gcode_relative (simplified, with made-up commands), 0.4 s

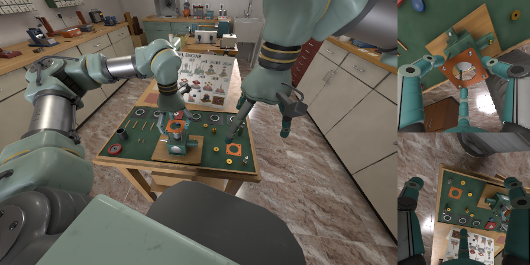R 383 -3 292, 0 0 -100, 0 100 0, 142, tips 0 -82 147, 71 41 147, -71 41 147. L 416 257 168, 0 0 -100, 24 -97 0, 76, tips 0 43 147, 40 -23 146, -43 -24 147. Base. Head 22 47. Camera 100 31 534, 63 25 -74, 37 -93 0

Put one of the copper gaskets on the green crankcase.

T2 G91 G1 X0.1 Y0.5 Z-33.9 A0.0 B0.0 C0.0 S61.0
